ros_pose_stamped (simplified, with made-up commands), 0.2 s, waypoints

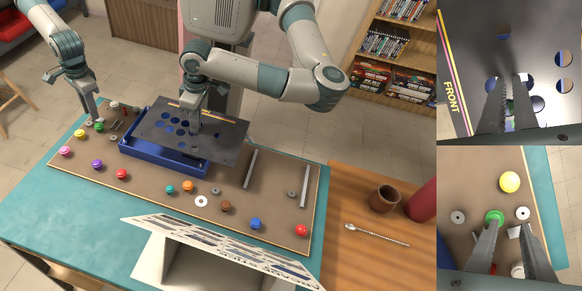R 566 -273 86, 0 1 -100, -42 -91 -1, 32. L 534 97 139, -1 1 -100, 100 1 -1, 10. Base. Camera 1128 319 825, -62 -15 -77, -32 94 8
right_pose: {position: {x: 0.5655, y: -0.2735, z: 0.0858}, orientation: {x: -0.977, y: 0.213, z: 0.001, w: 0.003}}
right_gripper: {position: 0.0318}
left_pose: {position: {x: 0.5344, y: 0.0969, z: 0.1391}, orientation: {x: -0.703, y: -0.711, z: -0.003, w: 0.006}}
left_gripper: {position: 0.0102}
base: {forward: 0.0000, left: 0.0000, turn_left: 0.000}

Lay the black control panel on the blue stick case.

right_pose: {position: {x: 0.5684, y: -0.3002, z: 0.0738}, orientation: {x: -0.988, y: 0.153, z: -0.002, w: 0.000}}
left_pose: {position: {x: 0.5348, y: 0.0415, z: 0.1355}, orientation: {x: -0.704, y: -0.710, z: -0.001, w: 0.004}}
left_gripper: {position: 0.0000}
base: {forward: 0.0001, left: 0.0001, turn_left: 0.000}
